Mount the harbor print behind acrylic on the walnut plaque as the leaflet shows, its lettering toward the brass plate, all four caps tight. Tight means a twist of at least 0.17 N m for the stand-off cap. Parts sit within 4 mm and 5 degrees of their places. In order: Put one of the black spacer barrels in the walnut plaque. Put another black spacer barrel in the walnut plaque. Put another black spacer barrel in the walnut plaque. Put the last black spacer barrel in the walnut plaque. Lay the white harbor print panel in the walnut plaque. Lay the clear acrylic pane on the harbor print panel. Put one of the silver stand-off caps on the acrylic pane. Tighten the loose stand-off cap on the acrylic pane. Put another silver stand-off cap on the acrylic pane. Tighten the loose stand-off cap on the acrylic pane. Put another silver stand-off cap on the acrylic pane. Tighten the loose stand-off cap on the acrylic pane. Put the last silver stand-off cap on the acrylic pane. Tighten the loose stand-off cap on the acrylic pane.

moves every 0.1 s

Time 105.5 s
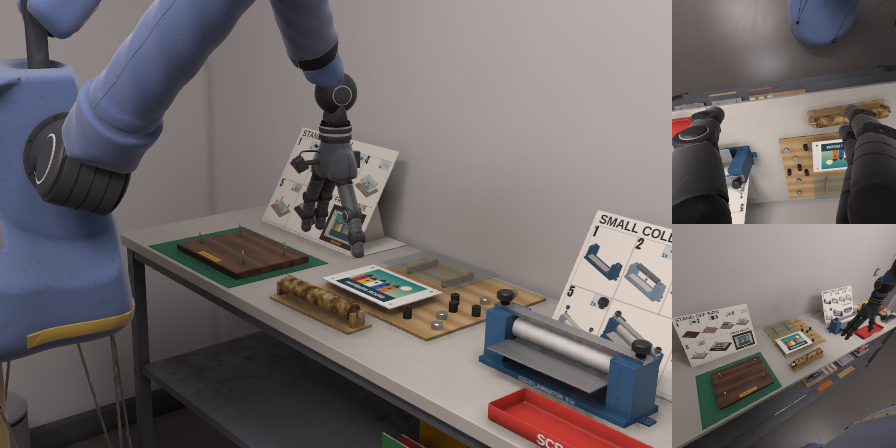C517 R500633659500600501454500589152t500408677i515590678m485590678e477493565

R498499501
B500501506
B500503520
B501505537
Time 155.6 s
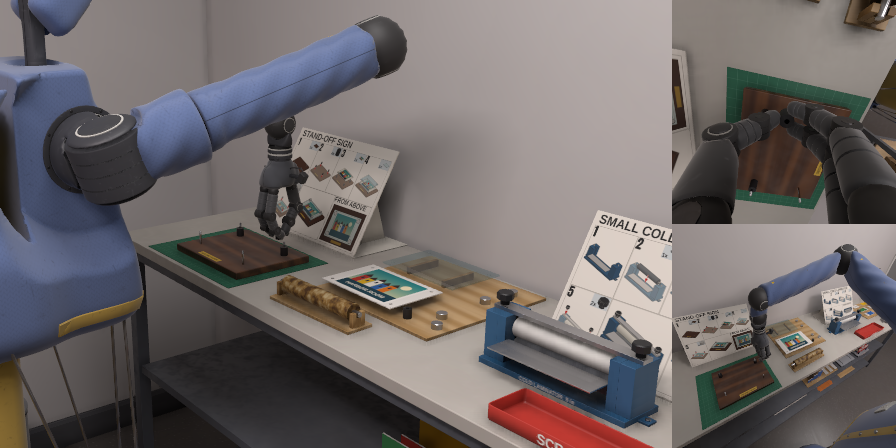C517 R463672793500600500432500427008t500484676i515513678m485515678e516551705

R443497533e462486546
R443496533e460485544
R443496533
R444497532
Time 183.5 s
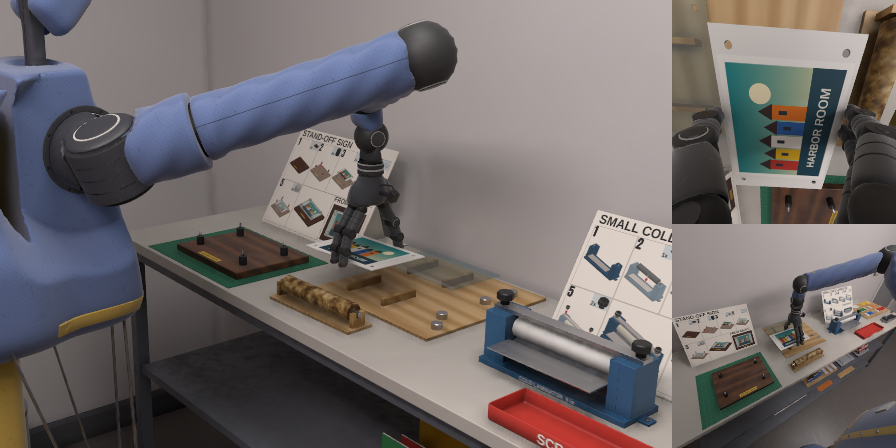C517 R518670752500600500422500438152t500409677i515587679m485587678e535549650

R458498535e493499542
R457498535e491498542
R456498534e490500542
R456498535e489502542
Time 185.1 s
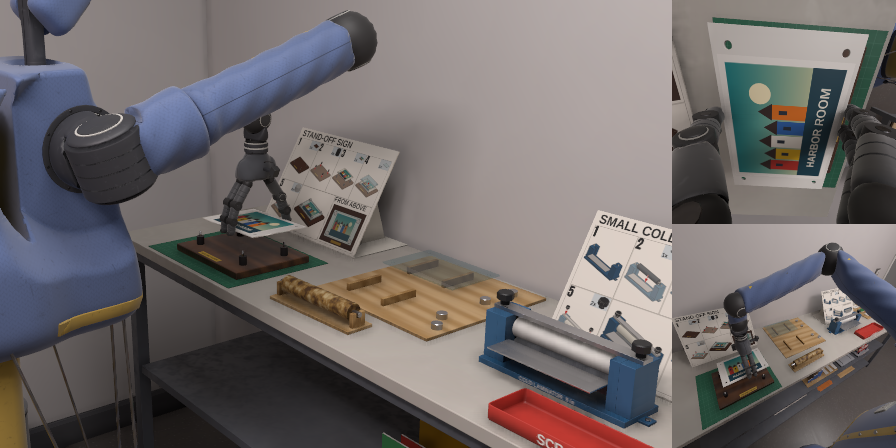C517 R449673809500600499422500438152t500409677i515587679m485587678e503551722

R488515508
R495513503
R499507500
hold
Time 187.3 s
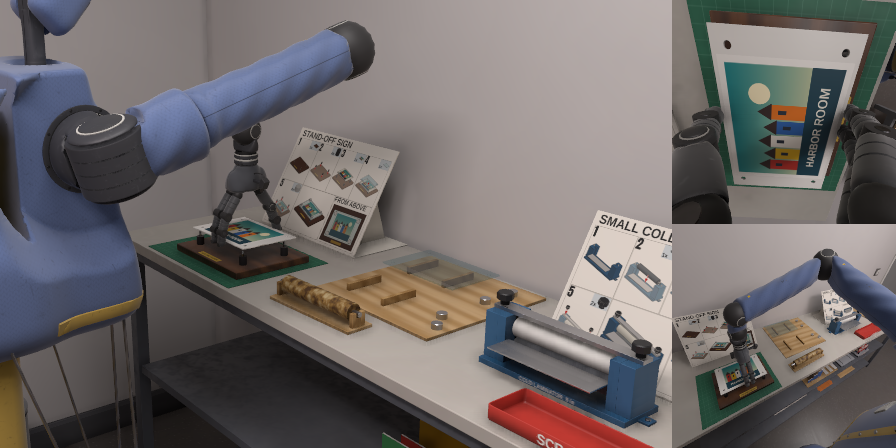C517 R443679809499600503422501438152t500409677i515587679m485586678e504555724

R496501497
R496501498
hold
R498501500
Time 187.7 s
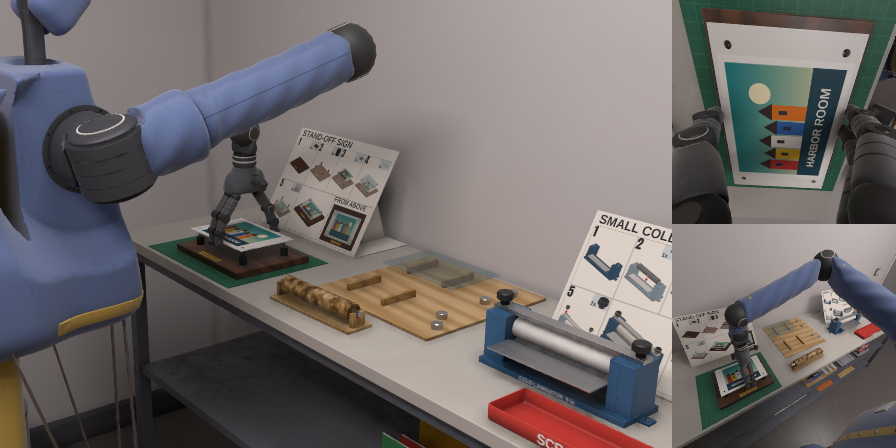C517 R442680809499600503422501438152t500409677i515587679m485587678e504556724

R499503500
R499504500
R499503500
R499503500
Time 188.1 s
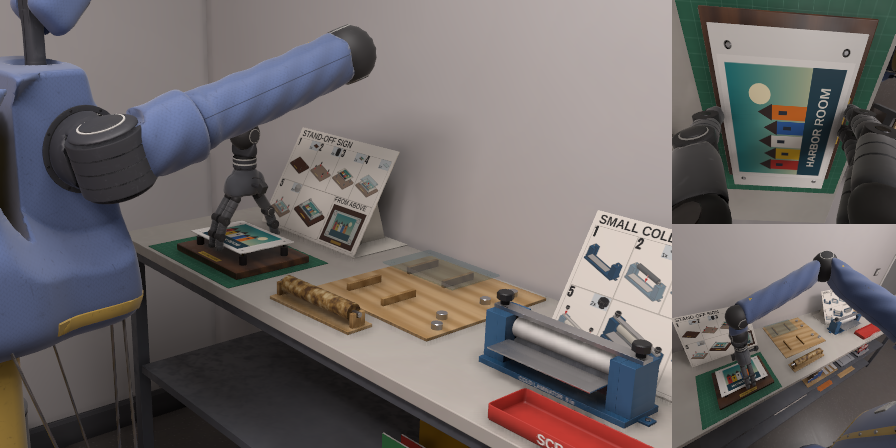C517 R443682809499600503422501438152t500409677i515587679m485587678e504557724

R499504500
R498504500
R498503500
R499503500
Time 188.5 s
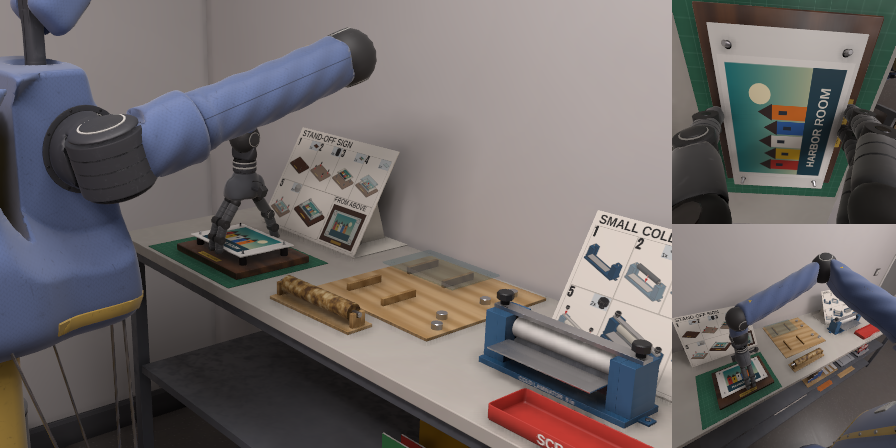C517 R442684809499600503422501438152t500409677i515587679m485587678e504559725

R499503500
R499503500
R499499500
hold
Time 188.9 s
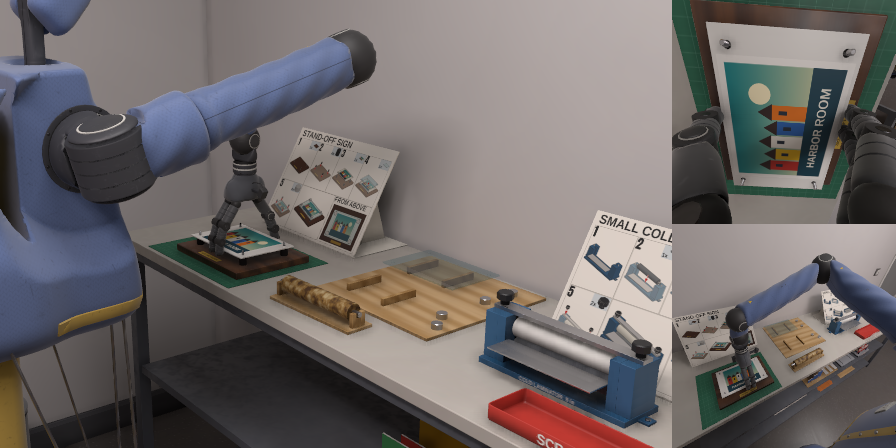C517 R443684809499600503422501438152t500409677i515587679m485587678e504559725

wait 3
R498499500
Rt500507503i500494502m500492502
Rt500502501i500498501m500498501
R499499500500501499500t500499500i500501500m500501500
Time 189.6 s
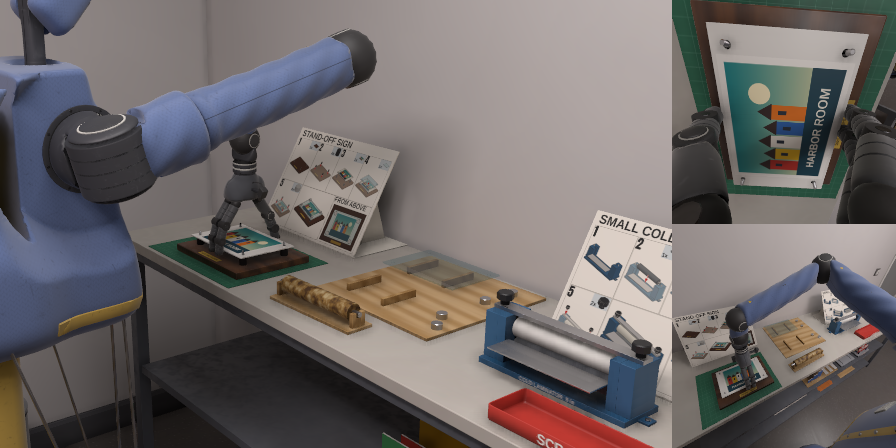C517 R443684809499600503422501438152t500407676i515588679m485587678e504559725

R499499500t500498499i500503500m500503500
R498499500500499500500t500497498i500504499m500503499
Rt500497498m500503499
Rt500498499i500502499m500503499
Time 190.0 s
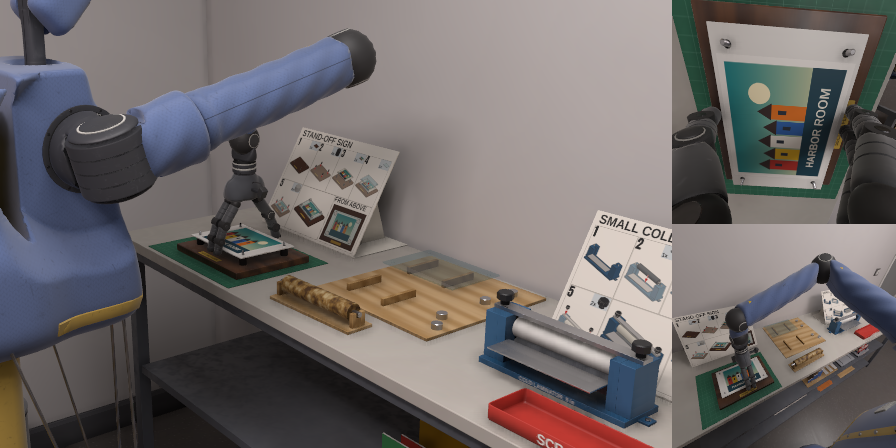C517 R442684809499600503422501437152t500404675i515592678m485591677e504559725

Rt500499500i500502499m500503499
Rt500501500i500502499
R499496500t500500499i500503498m500503498
R500487500m500502499
R504477498
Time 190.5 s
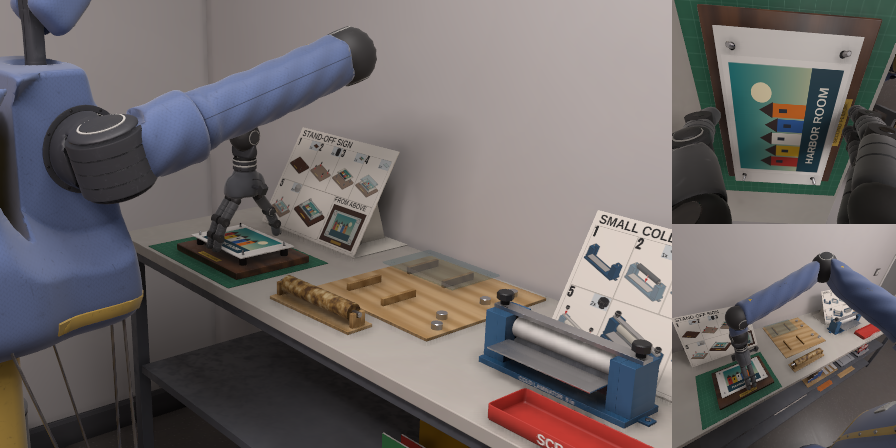C517 R443681809499600503422501437152t500404674i515595676m485595676e504558724

R519472493t500499500
R537474488
R551483484e522489466
R558494482e523494465
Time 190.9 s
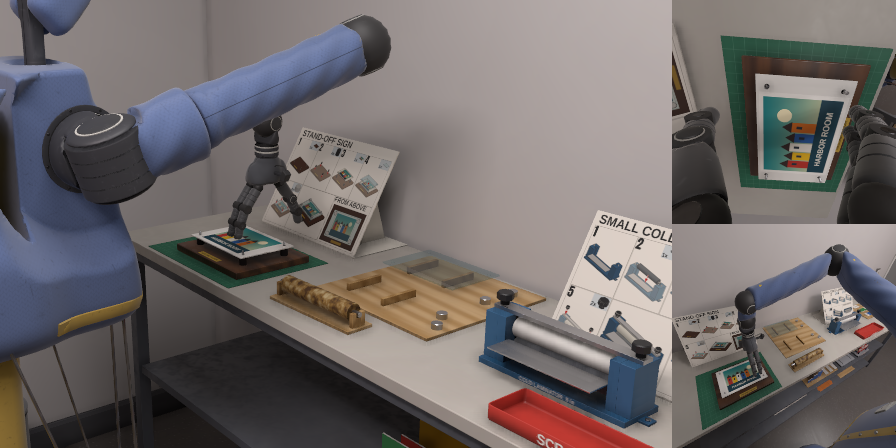C517 R460673803499600503422501437152t500403674i515595675m485595676e511552713

R561499481
R560499481499500499500
R560499481
R560498482e517500468
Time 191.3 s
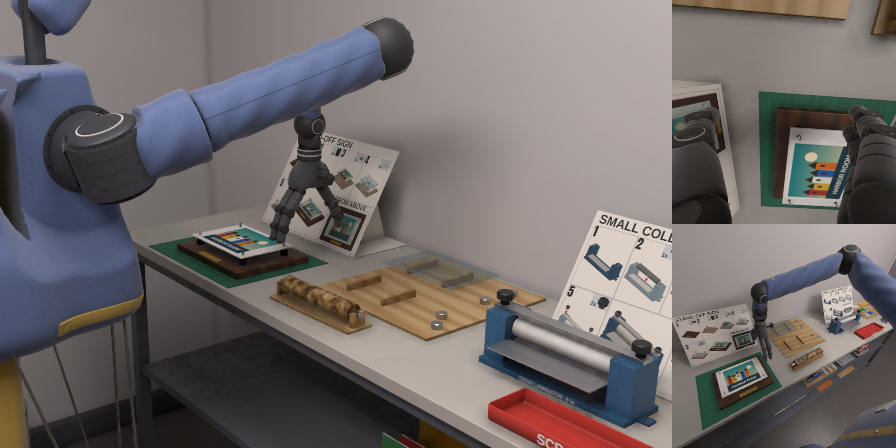C517 R487673795499600502422501437152t500403674i515595675m485595676e521551698

R560499481e515500470
R560498482e513501472
R561499481499501499500e512502474
R560499481e510503477
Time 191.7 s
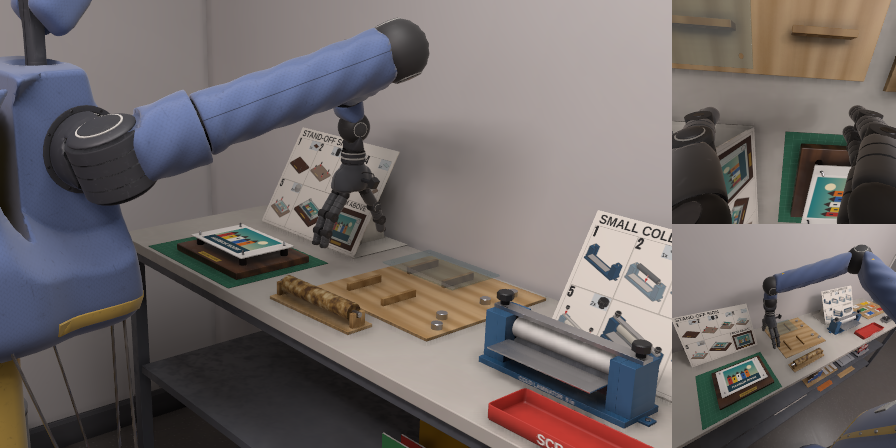C517 R513673787499600501422500438152t500403674i515595675m485595676e527551684

R560498482e509503479
R560499481e508503481
R560498481
R559499481499500499500
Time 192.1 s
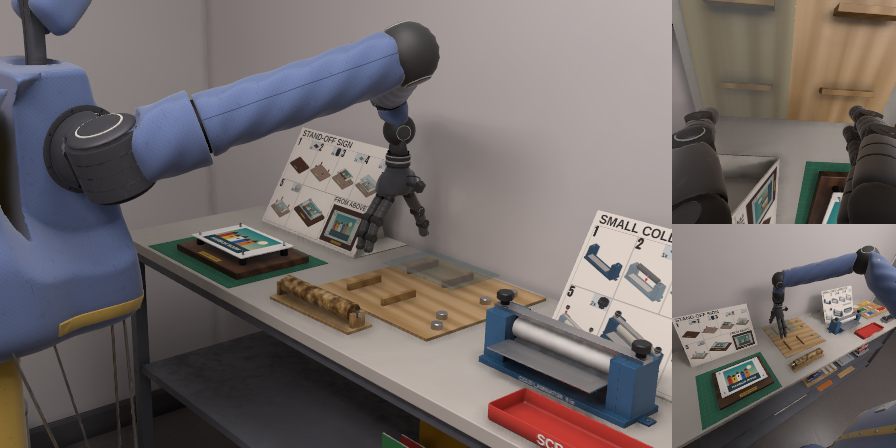C517 R540673779499600501422500438152t500403674i515595675m485595676e530551675

R559499482
R555499483
R548501485e502505498
R537504488
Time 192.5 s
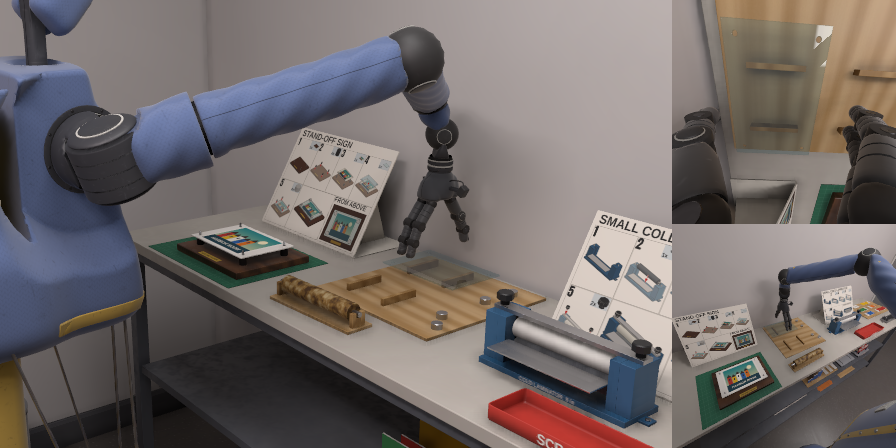C517 R563674772499600500422499438152t500403674i515595675m485595676e532553671

R523507493
R509510497
R501507499
hold
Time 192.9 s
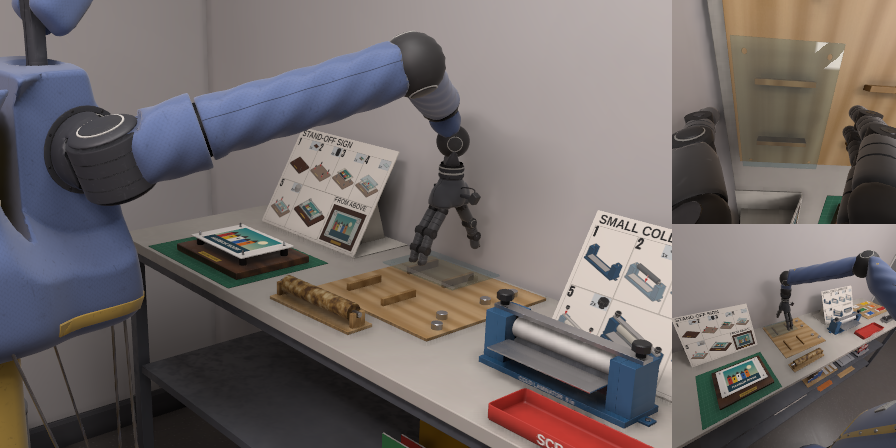C517 R567677771500600500422500438152t500403674i515595675m485595676e533555671

hold
hold
R499499500
R499499500
hold
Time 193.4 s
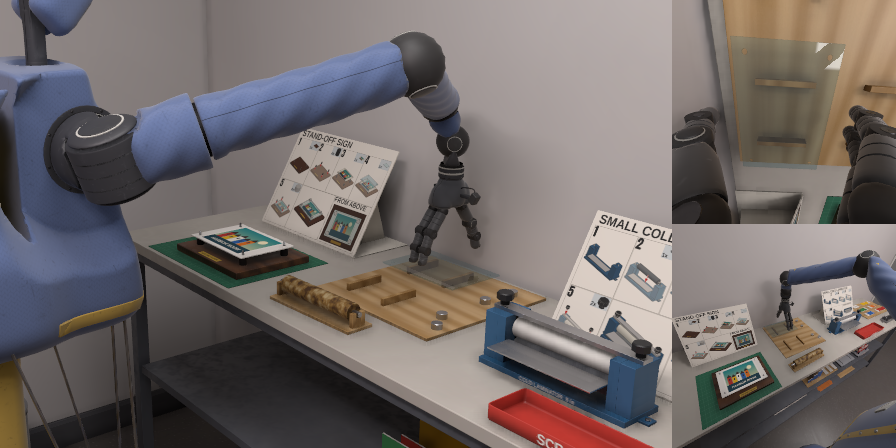C517 R567677771500600500422500438152t500403674i515595675m485595676e533555671

hold
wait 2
R498506500
R498514500
R499519500
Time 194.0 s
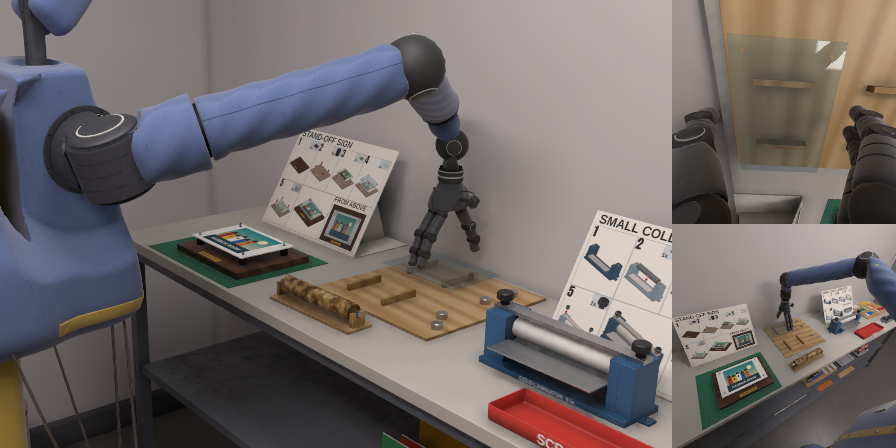C517 R567681771500600500422500438152t500403674i515595675m485595676e533557672

R499519500
R498517500
R498513500
R499506500500500499500
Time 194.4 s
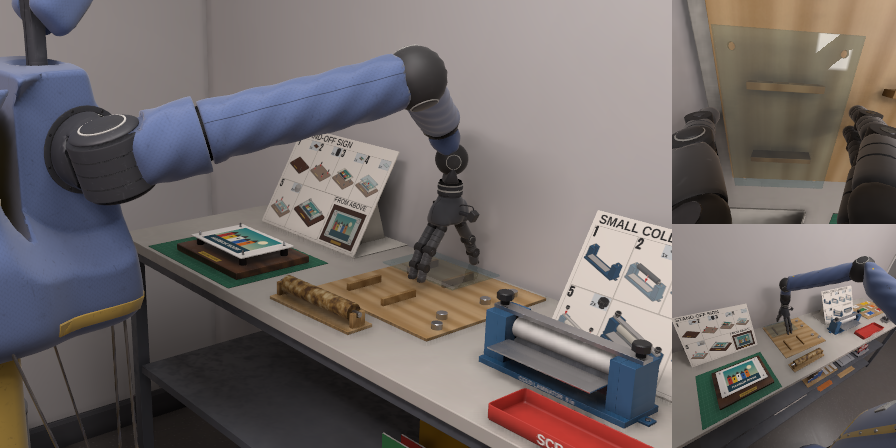C517 R567688771500600500422500438152t500403674i515595675m485595676e534562673

hold
hold
Rt500507502i500496502m500495502
Rt500508503i500489503
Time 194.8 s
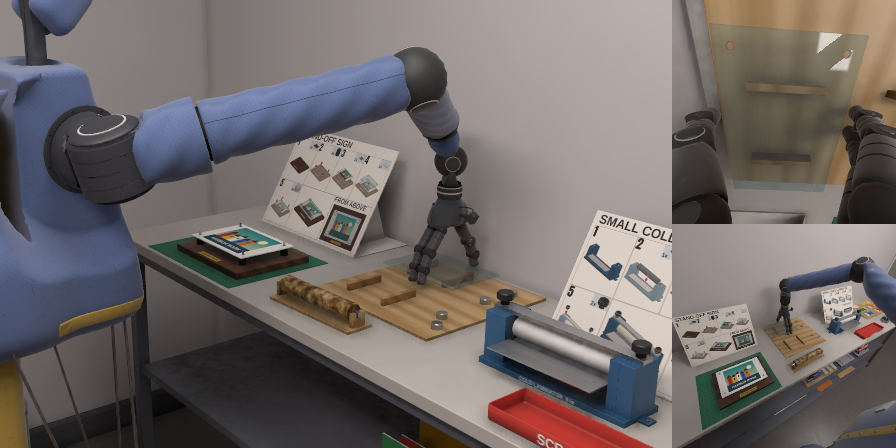C517 R567689771500600500422500438152t500407675i515594676m485593677e534562673

Rt500506502m500495502
Rt500501501i500496501m500495501
Rt500499500i500498501m500497501
Rt500504502i500495502m500495502
Rt500509504i500491503m500493503
Rt500510504i500491503m500492503
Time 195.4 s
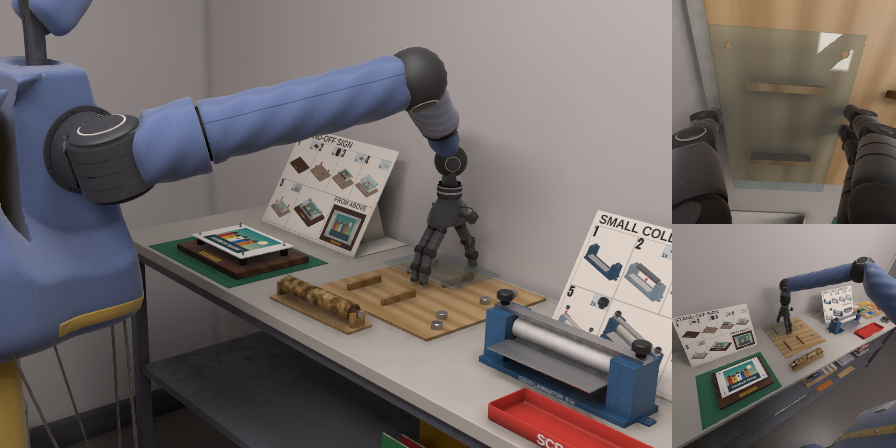C517 R567689771501600500422501438152t500409676i515587678m485588679e534562673

Rt500512505i500489503m500490502
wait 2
R498490500
R497479500
R489467501e496483500
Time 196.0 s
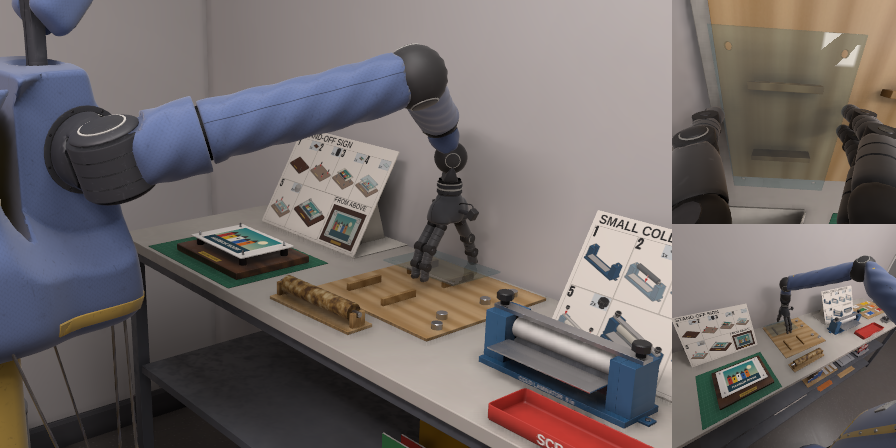C517 R567685770501600500422501438152t500408677i515586678m485586678e534560672

R478461502e495478497
R462466502e496482496
R450479502e498490495
R444491502e499496499
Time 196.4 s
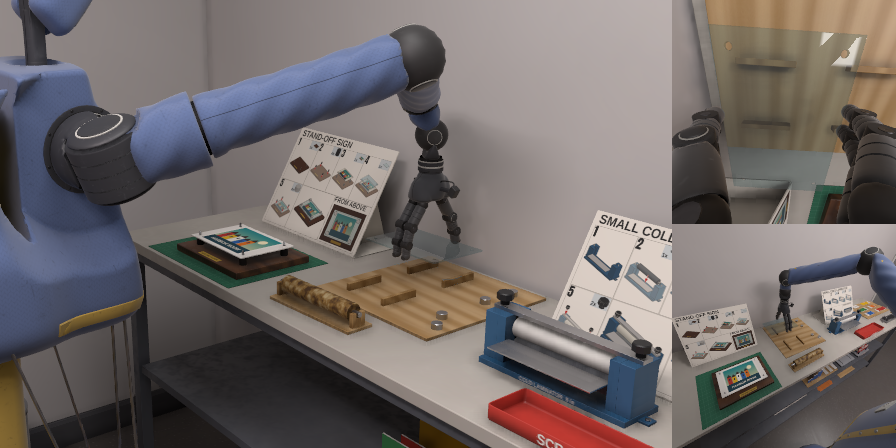C517 R553673771501600500422501438152t500408677i515586678m485586678e532552668

R442496503e499498502
R441499503e498498505
R441498504
R442498505
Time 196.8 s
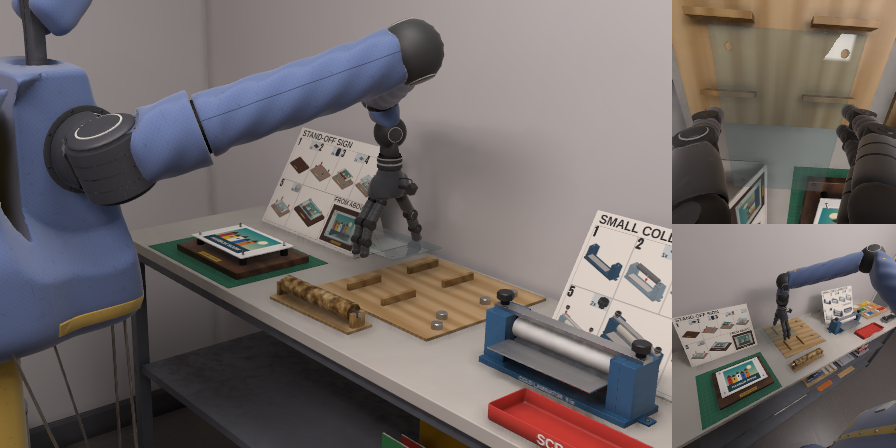C517 R529673772501600500422501438152t500408677i515586678m485586678e531549669

R442498508
R443498511
R444498513e492500524
R444498516e490500528
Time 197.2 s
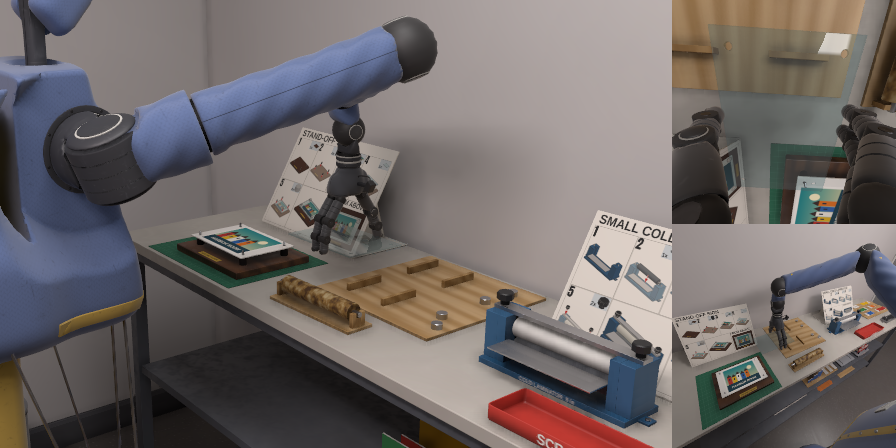C517 R505672777501600500422501438152t500408677i515586678m485586678e529549677

R445498518e489501531
R446498521e487503534
R448498524e485503536
R448498526e483504538
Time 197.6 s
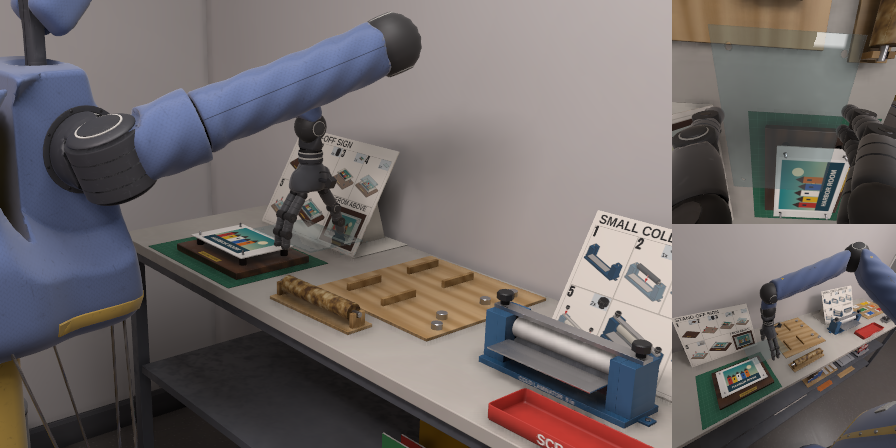C517 R483672785501600500422501438152t500408677i515586678m485586678e522549692

R450498528e481504539
R450498530e478504540
R451498530e476504540
R452498530e475505539
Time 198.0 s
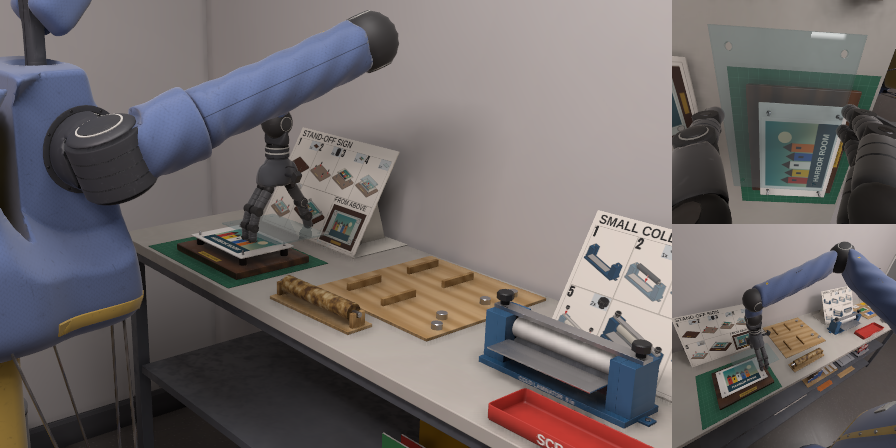C517 R462672798501600500422500438152t500408677i515586678m485586678e512549709

R455499528e476505535
R462502524
R470504519
R481508511
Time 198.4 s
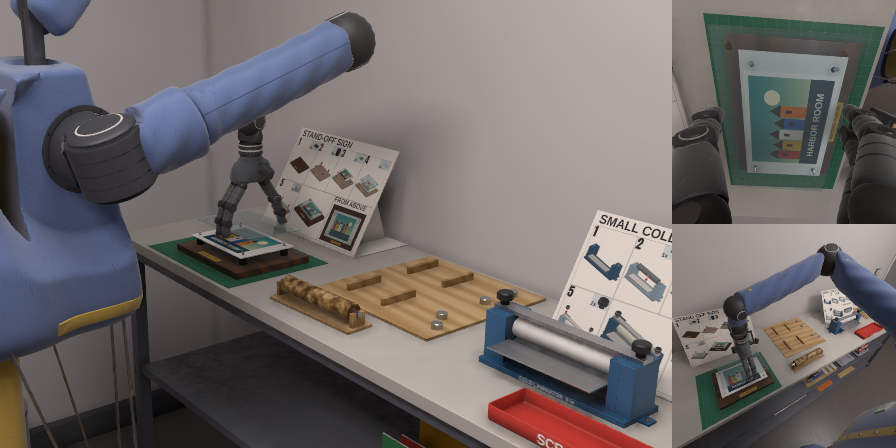C517 R446673808501600499422500438152t500408677i515586678m485586678e503551723

R491509505
R496506501
hold
hold
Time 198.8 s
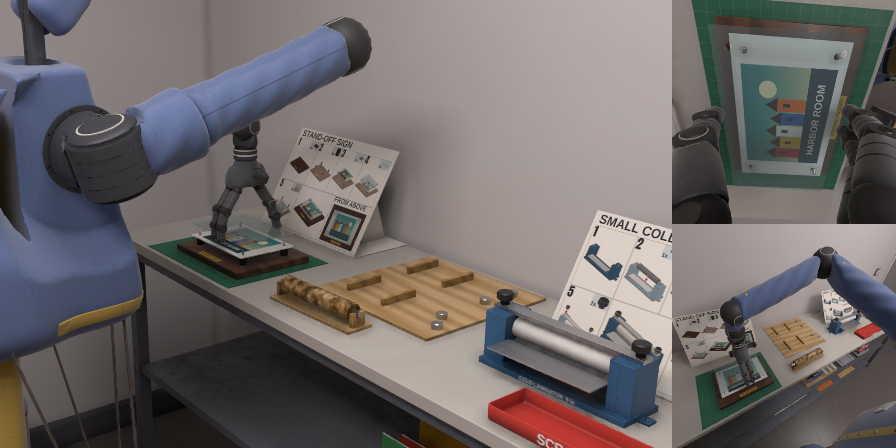C517 R444677809500600500422500438152t500408677i515586678m485586678e502553725

hold
hold
R499499500
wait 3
R498499500
R497501499501500500500
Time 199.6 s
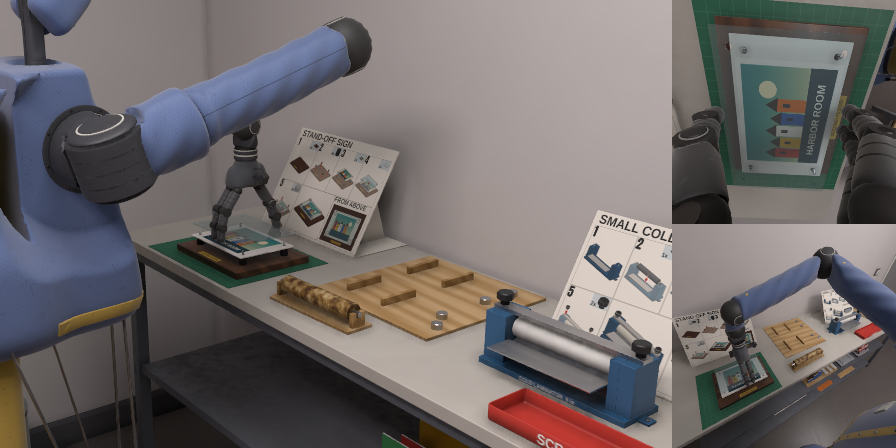C517 R444677809500600500422500438152t500408677i515586678m485586678e502554725

R496503498501500499500
R497503497501500499500
R496503498501500499500
R497503498
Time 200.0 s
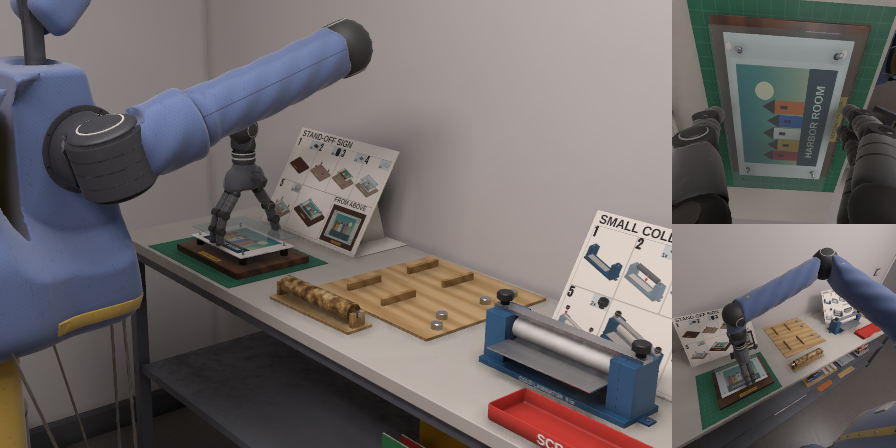C517 R443679809501600501422502438152t500408677i515586678m485586678e502555725

R497503499501500500500
R498502500
R499501500
R499502500
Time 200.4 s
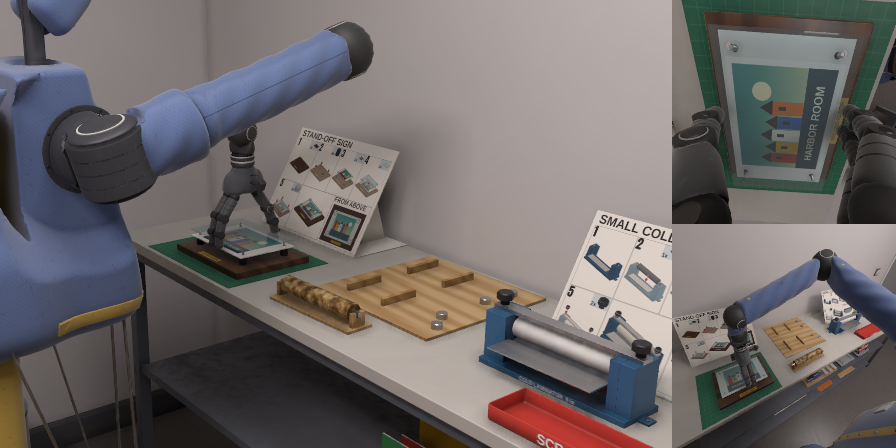C517 R443680808501600502422502438152t500408677i515586678m485586678e503556725

R498503500
R498504500
R498504500
R499504500
